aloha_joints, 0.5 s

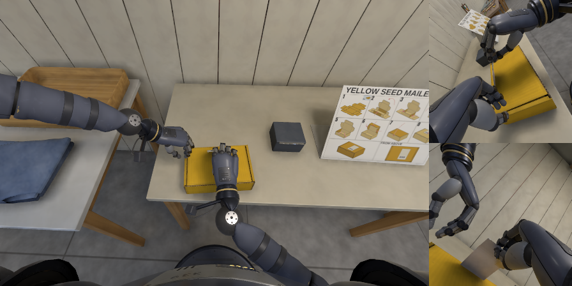R joints -8 12 -49 110 -88 -47 81, 457 -13 164, 84 0 -55, 54 9 83, 0, tips 15 45 122, 21 54 125, 2 53 125, -12 45 120, -28 51 109. L joints 101 38 -140 104 -41 11 119, 468 114 128, 1 -5 -100, -23 97 -5, 10, tips 15 -35 125, 21 -59 125, 4 -60 125, -12 -60 122, -27 -62 109. Torso joints 777. Base. Head 0 55. Camera 122 0 698, 57 0 -82, 0 -100 0
[1.754, 0.666, -2.435, 1.813, -0.712, 0.199, 2.074, 0.10, 0.015, -0.035, 0.125, 0.021, -0.059, 0.125, 0.004, -0.060, 0.125, -0.012, -0.060, 0.122, -0.027, -0.062, 0.109, -0.137, 0.201, -0.853, 1.916, -1.535, -0.814, 1.416, 0.00, 0.015, 0.045, 0.122, 0.021, 0.054, 0.125, 0.002, 0.053, 0.125, -0.012, 0.045, 0.120, -0.028, 0.051, 0.109, 0.777, 0.000, 0.000, 0.000, 0.000, 0.961]

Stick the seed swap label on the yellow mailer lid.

[1.753, 0.667, -2.434, 1.812, -0.711, 0.200, 2.074, 0.11, 0.015, -0.034, 0.125, 0.021, -0.060, 0.126, 0.004, -0.060, 0.125, -0.012, -0.060, 0.122, -0.027, -0.062, 0.109, -0.181, 0.206, -0.857, 1.911, -1.511, -0.820, 1.410, 0.00, 0.020, 0.075, 0.105, 0.019, 0.029, 0.111, 0.005, 0.041, 0.118, -0.012, 0.045, 0.120, -0.028, 0.052, 0.109, 0.777, 0.000, 0.000, 0.000, 0.001, 0.961]
